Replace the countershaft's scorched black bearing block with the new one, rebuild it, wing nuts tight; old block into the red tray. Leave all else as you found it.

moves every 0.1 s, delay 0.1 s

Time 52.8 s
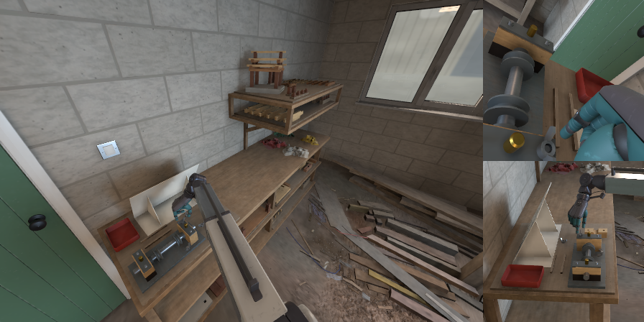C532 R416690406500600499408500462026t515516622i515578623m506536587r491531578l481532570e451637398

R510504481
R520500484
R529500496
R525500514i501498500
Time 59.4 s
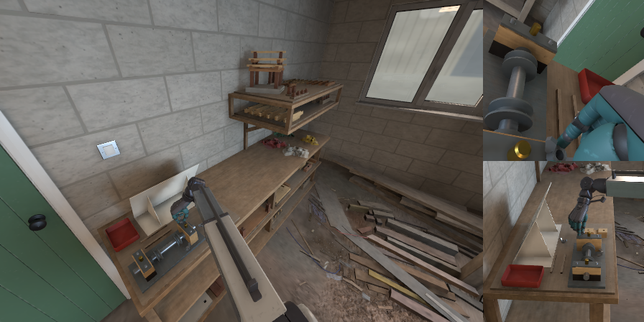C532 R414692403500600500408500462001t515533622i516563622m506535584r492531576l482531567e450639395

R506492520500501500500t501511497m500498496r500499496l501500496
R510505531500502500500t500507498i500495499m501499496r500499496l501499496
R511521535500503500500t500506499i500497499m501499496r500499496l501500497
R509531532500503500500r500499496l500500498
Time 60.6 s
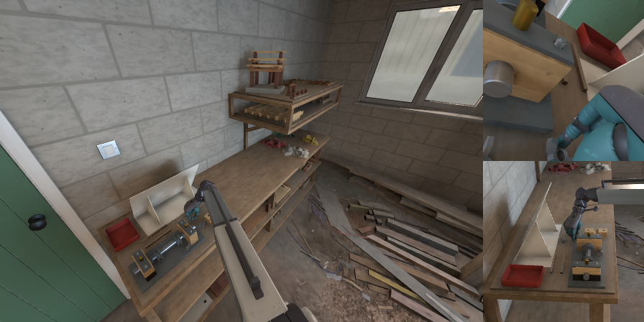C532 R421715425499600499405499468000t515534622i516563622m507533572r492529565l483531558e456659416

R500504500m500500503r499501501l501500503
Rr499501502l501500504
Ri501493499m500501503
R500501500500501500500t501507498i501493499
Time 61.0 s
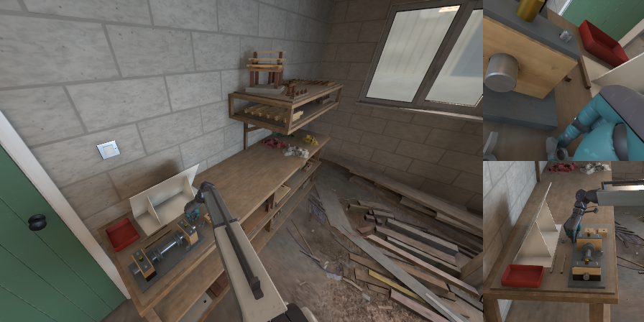C532 R421716425499600500405499468000t515534622i516564622m507533574r492530567l483531560e455660416

Rt501508497i501492498m500500499r500500498l501500500
Rt501509497i501491498m500499497r500500496l501500499
Rt501508498i501493499r500500497l500500499
Rt500502500i500498500m500500501r499500500
R500500500t500499500i500501500r500500502l500500501
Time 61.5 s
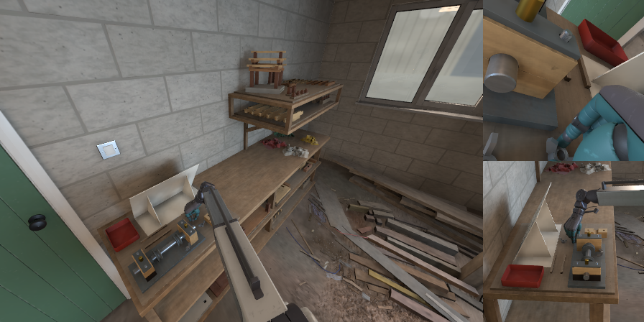C532 R421716425499600500405499469000t515534622i516564622m507532572r492529566l483531559e456660415

hold
R500499501t500499500i500501500
R500493501t500498500i500501500
R500487501t500496500i499503500
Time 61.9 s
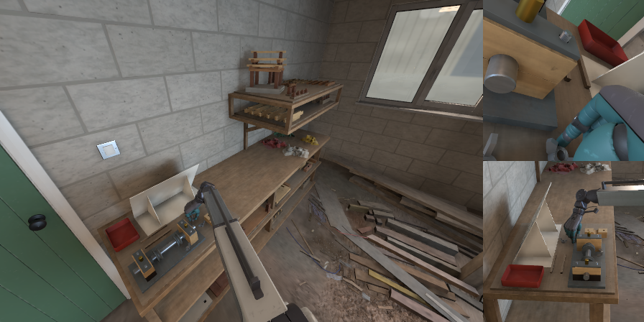C532 R421716425499600500405499469001t515532622i515565623m507533574r492529568l483531559e456660415

R500485500t500493500i499506500m500501503r500500503l500500503
R500487500t501490500i500509500l500501506
R499492500t500489500i500510500m500501503r499500503
Rt500491500i500508500m500501503r499501503l500501505
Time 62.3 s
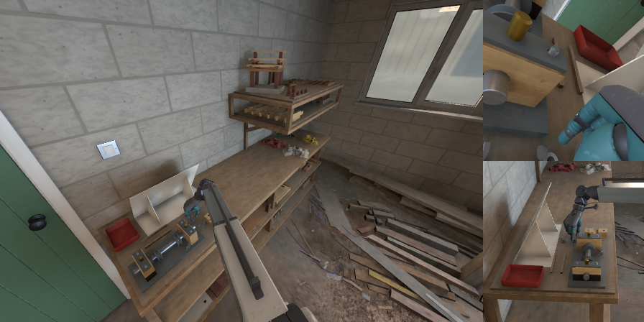C532 R421710425499600500405499469014t515524622i515572623m507534577r492529571l482531563e456656415

Rt500494500m500501503r500501503l500501504
Rm499501503r500501503l500501502
Rm499501503r500501503l500501502
Rt500499500i500502500m500501503
Rt500494501i501508500m499505513
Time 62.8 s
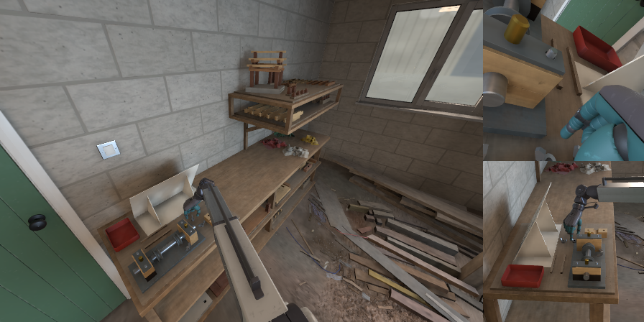C532 R421710425499600500405499469025t515517622i515578623m506535581r492531576l482532567e456655415

Rt500484501i503516498m498520529l500500501
Rt500478500i506520497m497550538r500500501l500500502
Rt500480499i505517496m500556528l500500502
Ri506510498m502548512
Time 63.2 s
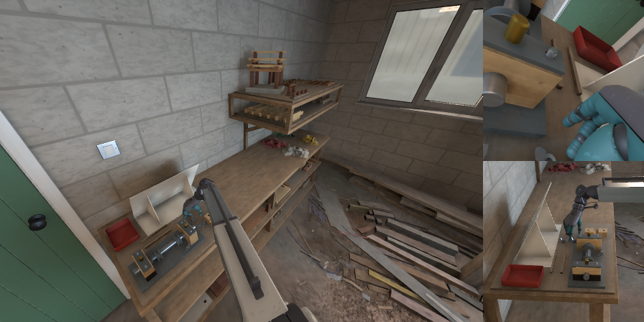C532 R421710425499600500405499469068t515499623i519597621m504567618r492531577l482532569e456655415

Rm503527501
Rm501512499l501500501
hold
R500494499500498500500t500503500i500497501m500496500
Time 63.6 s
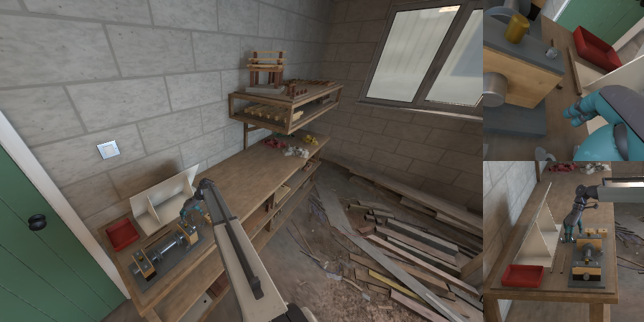C532 R421710425499600500405499469093t515490622i524603619m506605623r492531578l482532570e456655415

R501485497500496500500t500507500i500494502m500492500l500500501
R500473492500493500500t500510500i500491503m500489500
R500463487500489500500t500510500i500490503m500489500
R500461481500485499500t500511500i500490502m500489500
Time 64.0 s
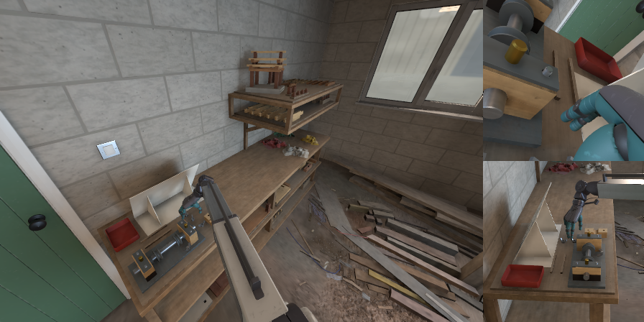C532 R421702422499600500408499462082t515499622i524596621m506595623r492531578l482532570e455650415

R501465476500483499500t500503500i500499500m500499500
R501474469499482500500t500507500i500497501m500497500r500499497l501500498
R500486461499483500500t500499500i500497500m500498500r500500499l500501500
R500498457499484500500t500502500
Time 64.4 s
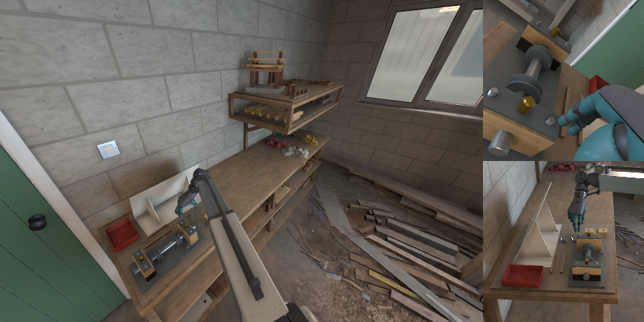C532 R421689411499600500420500441068t515507622i524590623m506589623r492531577l482532569e452637410

R500507458499484499500t500499500m500499500r500500501
R501513468499487499500t500506500i500497501m500497500r500500499l501500500
R500517481499492500500t500501500i500499500m500499500r499500500l501500501
R500515493t500502500i500498500m500499500
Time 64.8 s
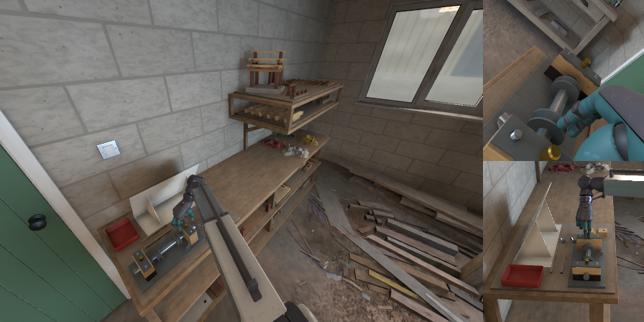C532 R422692396500600500433500426062t515509622i524586623m506586623r492531578l482533570e449638398

R500509498t500505500i500497500m500497500r500499498l501499499
Rt500499500i500502500m500501500r501500500l500500501
Rt500499500i500502500
hold
R500504501t500503500i500498500m500495500r499500500
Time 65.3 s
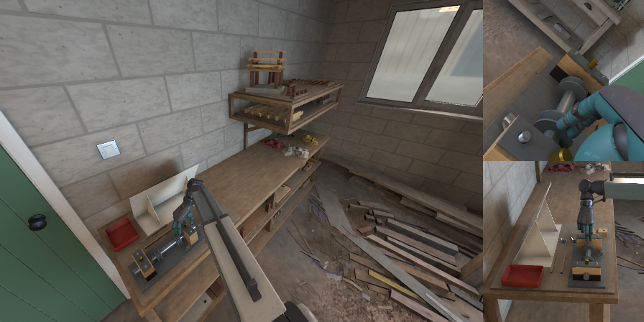C532 R422695395500600500434499425061t515510622i524586623m506586623r492531578l482532570e449642397

R500511502t500507500i500495500m500491500
R500512502t500510500i500492500m500488500
Rt500510500i500491500m500489500l501500500
R501502500t500499500i500492500m500489500
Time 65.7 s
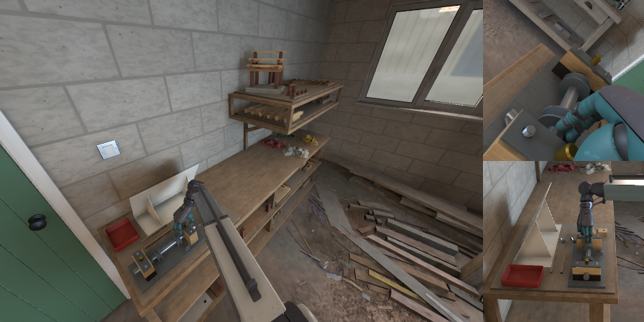C532 R422698395500600499434499425049t515515622i524581623m506578623r491531578l481532571e448645397

Rt500494500i500493500m500494500
Rt500494499i500492499m500500499
R500500501t501504499i500495499m500496498
Rt501515497i499492498m500492497r500499496l501500497
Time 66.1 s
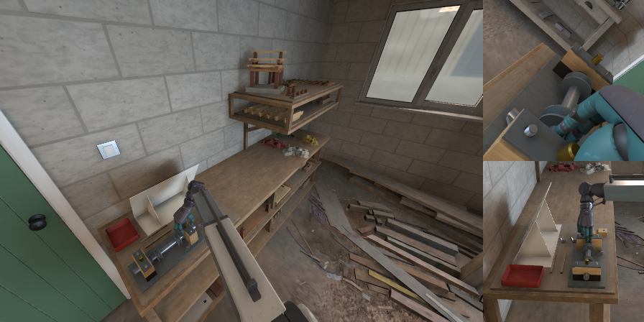C532 R422699395500600500434499425045t515512622i524571623m506571624r491531578l482532571e449645397

Rt502523495i499489498m500488496l502499496
Rt502523495i498488498m500487496r501499496
Ri498487498r500499496l502500496
Rm499487496r500499496l502500496
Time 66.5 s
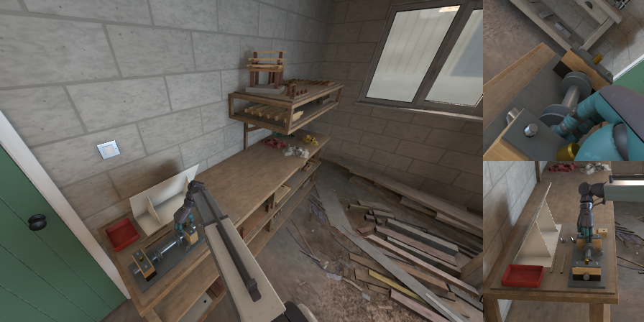C532 R422699395500600500434499425039t515516622i524570623m507570623r491530575l482531567e449645397

Rr500499496
R500494501r500499496l501499496
R500484501
R500475500r500499496l500500496
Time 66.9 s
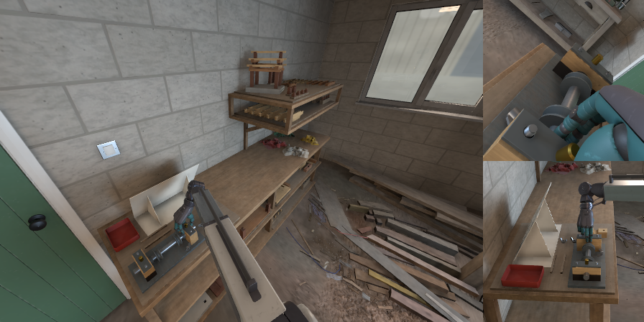C532 R422698395500600499434499425039t515516622i523569623m506569623r492529571l483531562e449644397

R500468500r500499496
R500466500
R500467501r500500496l500500498
R504471504
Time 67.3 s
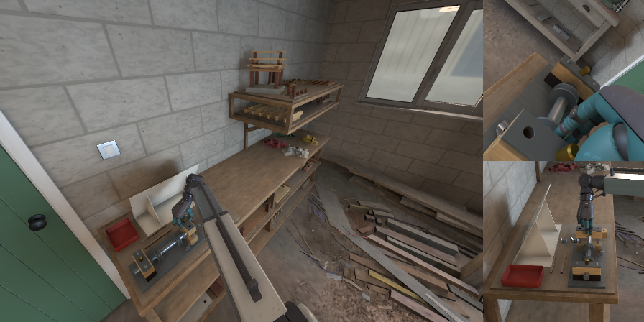C532 R422687395500600500434499425038t515515622i523569623m506569623r492528567l483531558e449634397

R510477509500501499500
R519490516500503499500
R529506524500505500500t501523494i499488497r500501498
R535518529500505500500
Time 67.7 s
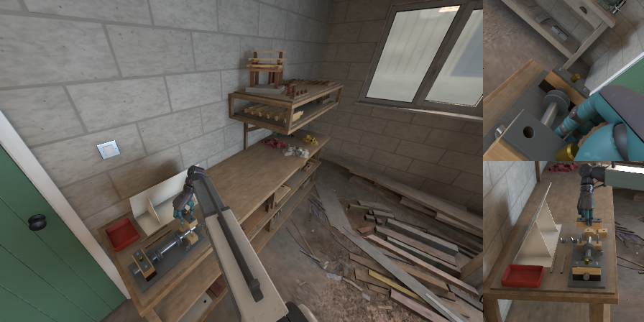C532 R426678399500600500432500426038t515515622i523569623m506569623r492528565l483531556e452627400

R537521532500505500500
R538520532500506500500
R538520531500506500500
R538520531500506499500
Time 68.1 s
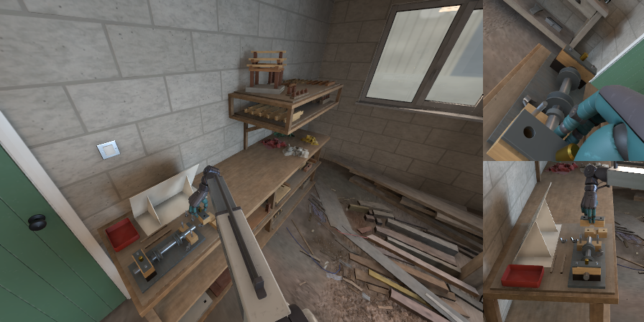C532 R441686411500600499427499432038t515515622i524569623m506569623r492529564l483531556e467634410

R538521532501506499500
R538522532501505499500
R536522531501505500500
R533525528500505500500
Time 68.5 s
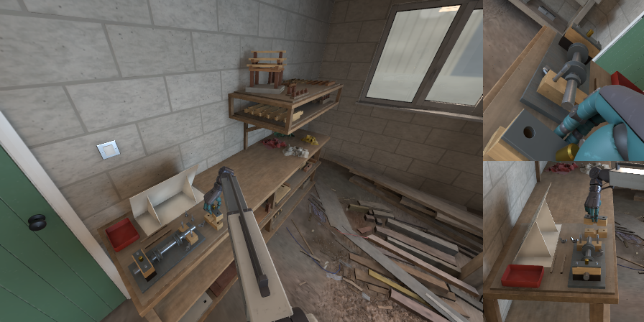C532 R456695424500600499421499438038t515515622i524569623m506569623r492529564l483531556e481642421

R527526523500505499500
R519525516500504499500
R511520509501503499500
R504513503
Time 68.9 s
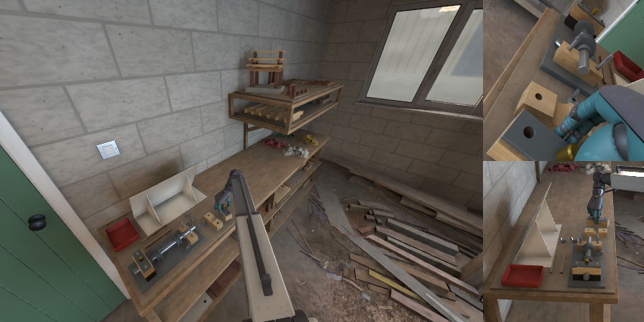C532 R468707434500600499417499444038t515515622i524569623m506569623r492529564l483531556e492652429

R501505500
Rt500523495
hold
hold
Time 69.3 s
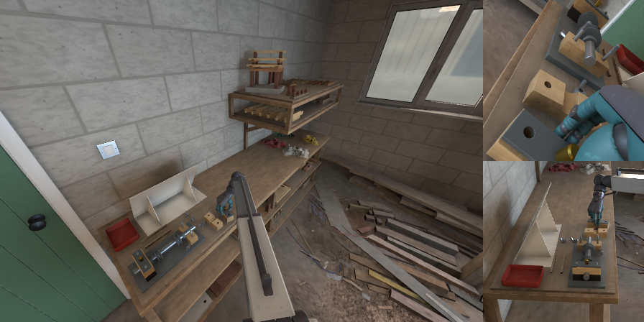C532 R469710435500600499417500445038t515515622i524569623m506569623r492529564l483531556e493655429

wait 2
R499498500
hold
R499499500
R499499500
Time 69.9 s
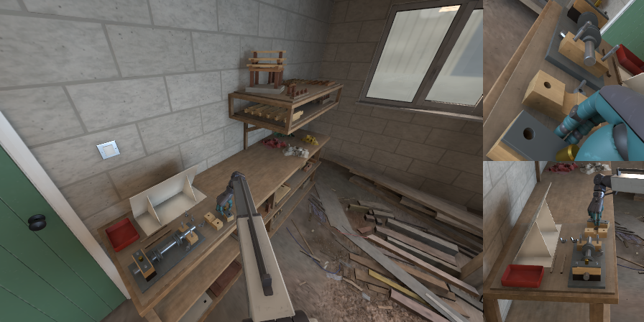C532 R469710434500600500417500445038t514515622i524569623m506569623r492529564l483531556e493655429

hold
R499500500t501518496i499492498m500491497
R500501500500500501500t500506499i500497499m500497499
R500501500t500499500i500501500m500501500r500500501
R500500500501500501500r500499500
Rt500499500r500500499
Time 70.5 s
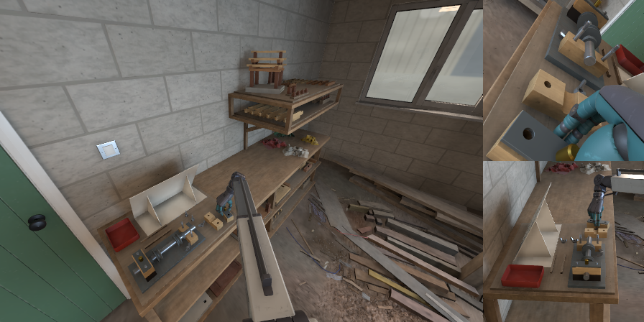C532 R469711434499600500417499445041t514514622i524570623m506570623r492529564l483531556e493656429

Rt500499500i500501500m500501500r500500499
R500498500t500497500i500503500m500503500
R500489500t500494499i500509500m500509499r500500503l500500503
R500478500t501494499i500512500m500512499r499501506l500500508
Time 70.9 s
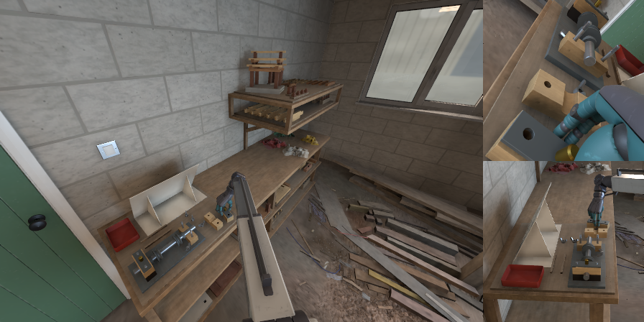C532 R469711435499600500417499445044t514512622i524572623m506572623r492529564l483531556e493655429

R499471500t501495500i500512500m500512500l500500506
R497469498t501499500r499503506l500501509
R490473491499499500500t500501500r500502505
R480479481499498500500t500502500r500501503
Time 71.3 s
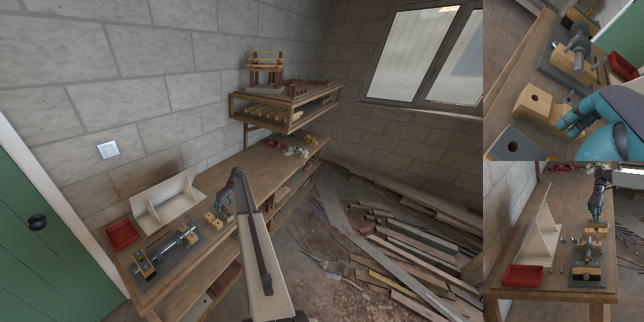C532 R469700434499600501417499445064t515506622i524585623m506585623r492530571l482530563e493646428

R469485471500497500500t500502500r500500502l500502504
R462490464500497500500r500500502l500501502
R459493461500496500500l500501502
R459493462499496500500r500500502l500501502
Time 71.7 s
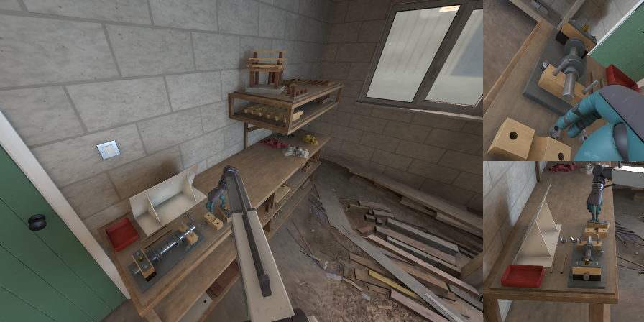C532 R457693423499600500419500442062t515509622i524586623m506586623r492531576l482532569e483640418

R459492461499497500500
R459492462499497500500
R459493461500496501500
R459494461500496501500
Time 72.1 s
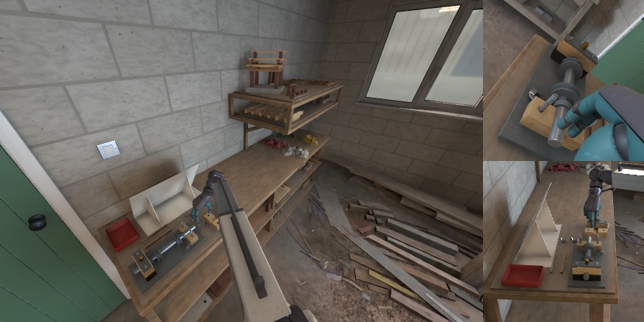C532 R440690407500600500422500438062t515509622i524586623m506586623r492531578l482533570e468637404

R460495461499497501500
R459496461499497500500
R459497461499496500500
R458497461499496501500
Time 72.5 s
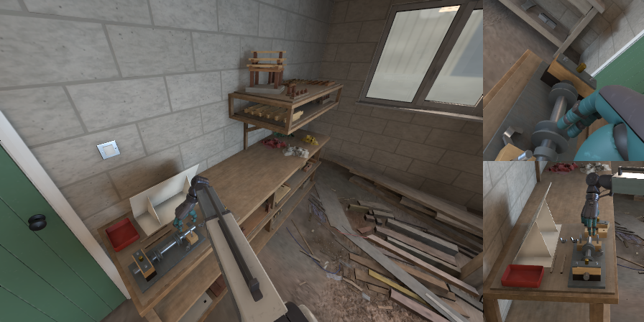C532 R424687391500600500425500434062t515509622i524586623m506586623r492531578l482533570e453635390

R459496461499496501500
R459496461500497501500
R459496462500497501500
R459496461499497501500
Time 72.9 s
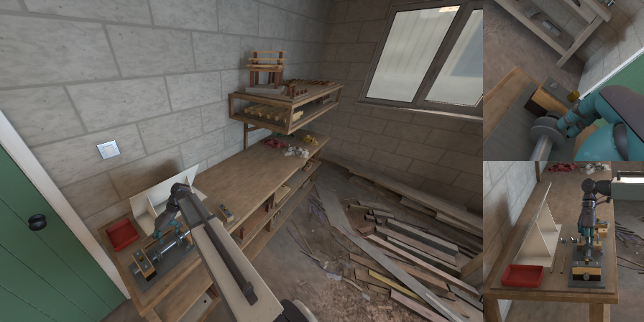C532 R406686374500600500429500430062t515509622i524586623m506586623r492531578l482533570e438634376

R460497462499496500500
R461500463500496500500
R468508470500497501500
R477518479
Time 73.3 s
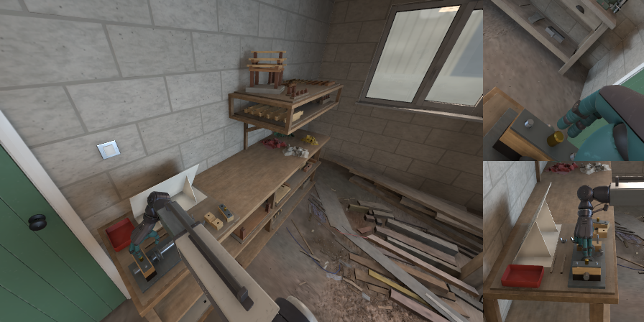C532 R390685358501600500433500426062t515509622i524586623m506586623r492531578l482533570e423633363

R488524490499499501500
R496523497
R500514501
hold
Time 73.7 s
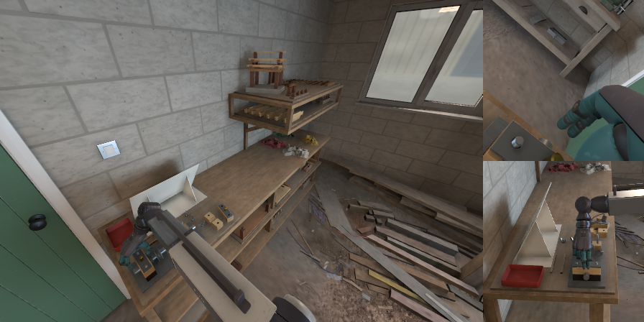C532 R383693352500600500434500425062t515509622i524586623m506586623r492531578l482533570e417640359

hold
R501500501
hold
hold
R501500502
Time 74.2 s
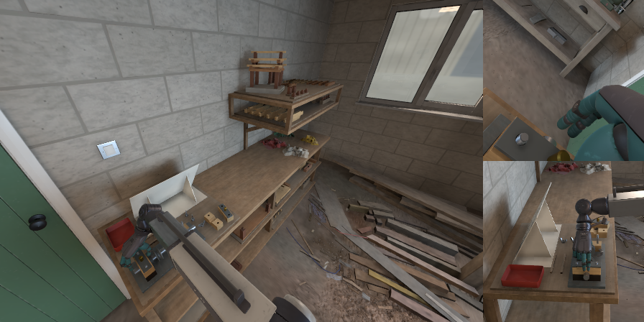C532 R383695352500600499434499425062t515509622i524586623m506586623r492531578l482533570e417641359

hold
hold
hold
R501508502t500503500i500495500m500496500
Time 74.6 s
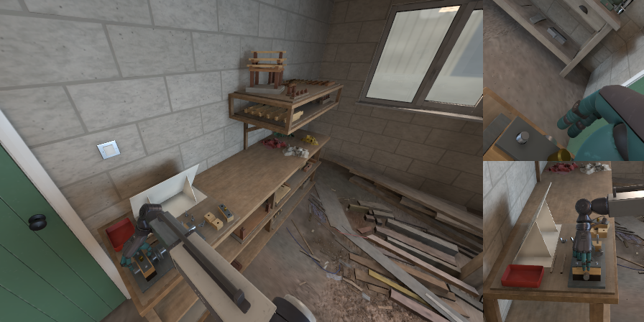C532 R384695352500600499434499425062t515509622i524586623m506586623r492531578l482533570e417641359

R502515502t500506500i500492500m500493500
R502512502t500509500i500489500m500490500
Rt500510500i500489500m500489500
Ri500489500m500489500
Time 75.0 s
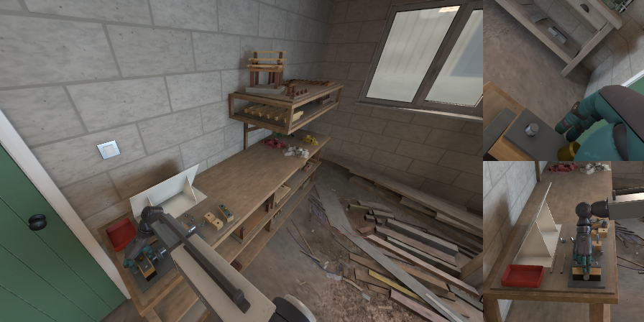C532 R384699352500600499434499425047t515515622i524577623m506578623r492531578l482533570e418645360

Rt500494500i500495500m500495500
Rt500496500i500499500m500499500
Rt500507498i499496499m500497498r500500498l501499499
Rt501518497i499491498m500492497r500499496l501499496
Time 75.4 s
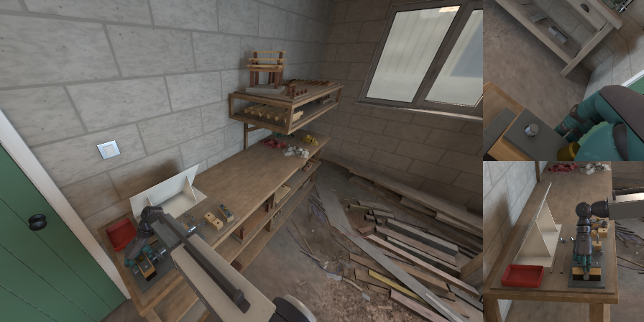C532 R384699352500600499434499425044t515513622i524572623m506572623r492531578l482533570e418645360

Rt502523495i499488498m500488496l502499496
Rt502520496i499488498r500499496l502499496
Rt502522495i498486498m499487497r500499496l502500496
Rr500499496l501499496
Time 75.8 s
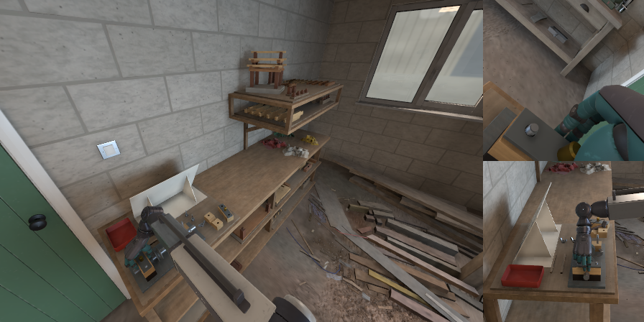C532 R384699352500600499434499425039t515517622i524570623m507570622r492530574l483531566e418645360

R501498501m499488496r500499496l501499496
R501490501t502523494i499487497r500499496l500499496
R500479501r500499496
R500471501r500499496l500500498
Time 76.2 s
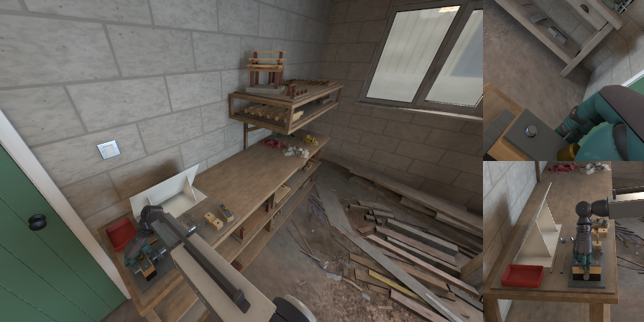C532 R384697352500600499434499425038t515516622i523570623m506570623r492529570l484530560e418644359

R501467501r500499496l500501498
R501467501
R501467502m500489496r500500497l500501499
R504471507500502500500
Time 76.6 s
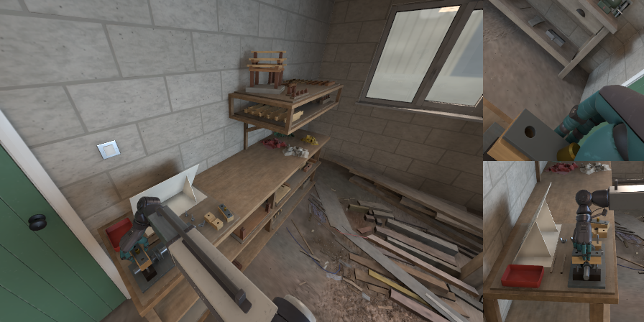C532 R384684352500600500434499425038t515516622i524569623m506570623r492528566l483531557e418633359

R508476515500504500500
R515487529500506500500r500501498
R520498541500508500500
R524504547500510500500
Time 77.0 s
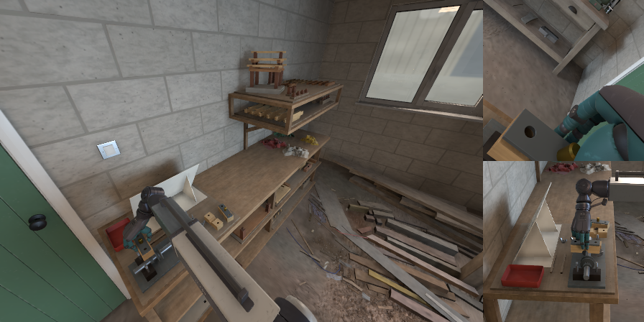C532 R388676361499600500429499429038t515516622i524569623m506570623r492529565l483531557e422626364

R525506549500511499500
R525506549500511499500
R524505548500510500500
R524504548500510500500
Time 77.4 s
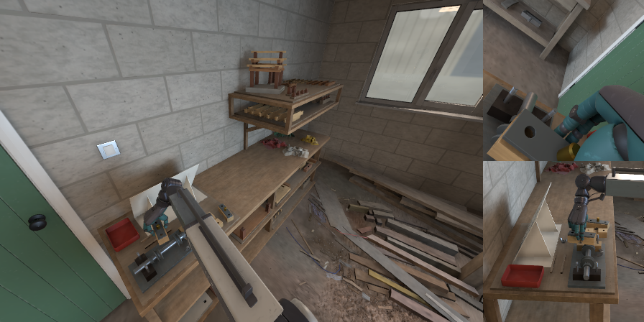C532 R398679380500600499419499441038t515516622i524569623m506570623r492529564l483531557e432628379

R525504549501511500500
R525505548501511500500
R525505548501511499500
R524506548500510499500
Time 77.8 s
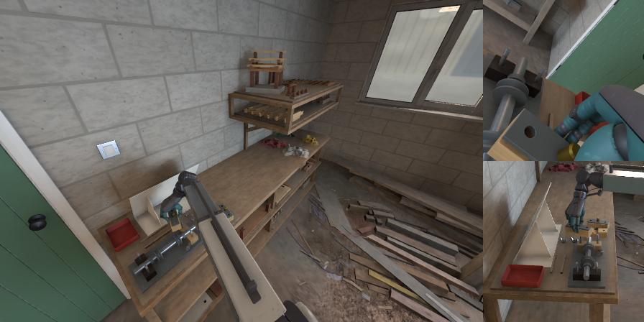C532 R408681400499600499411499454038t515516622i524569623m506570623r492529564l483531557e443630393

R524508548500510500500
R523512546501511500500
R523517545501511500500
R522522542501510499500
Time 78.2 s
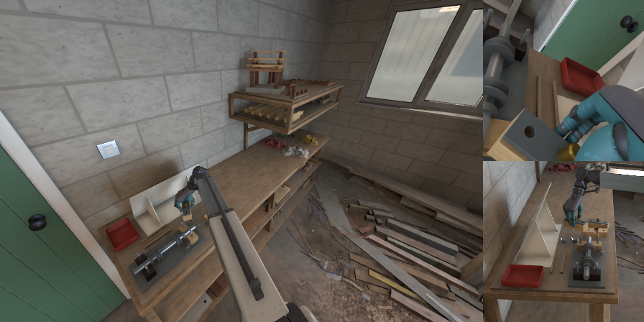C532 R418686420500600499405499468038t515516622i524569623m506570623r492529564l483531557e452633408

R521525542501510499500
R520526540500510500500
R520527539500510500500
R516529532501510500500
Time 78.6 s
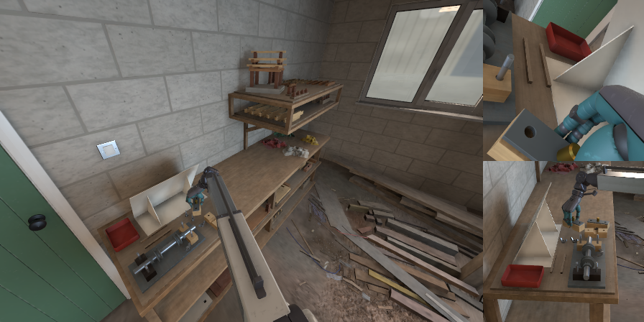C532 R427697437499600498402499482038t515516622i524569623m506570623r492529564l483531557e461642421

R511530522501509500500
R506525511501506500500
R502518505
R500509501501501499500
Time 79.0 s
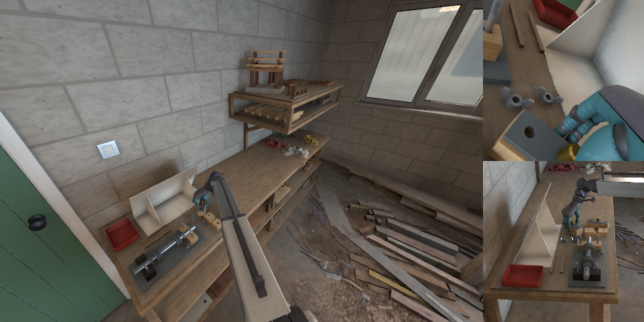C532 R431709445499600499400499493038t515516622i524569623m506570623r492529564l483531557e466653428

R500502500
hold
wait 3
R499498499
hold
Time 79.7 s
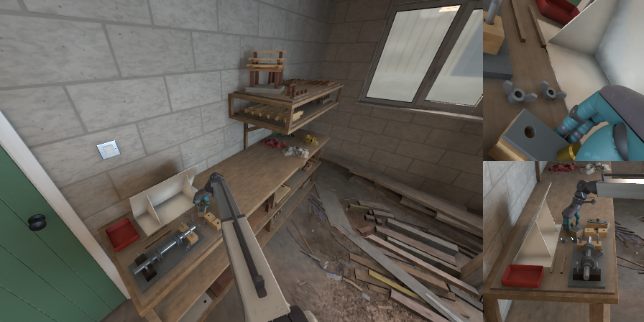C532 R432711445500600500400500494038t515516622i524569623m506570623r492529564l483531557e466655428

hold
hold
R500502500500500501500t501512498i499494499m500494498
R500503500501500502500t501500500i500501500m501500500r500501500
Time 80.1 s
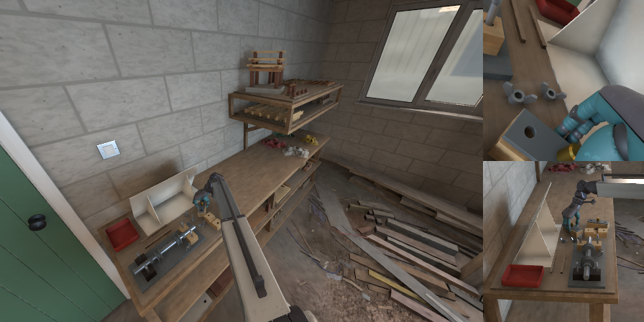C532 R431711445500600500400500494038t515516622i524569623m506570623r492529564l483531557e466655428

Rt500499500m500501500r500500501
Rr500499500
Rt500499500i500501500m499501500r500500499
R500499500r500500499
R500489500t500495500i500505500m500505500r500501500
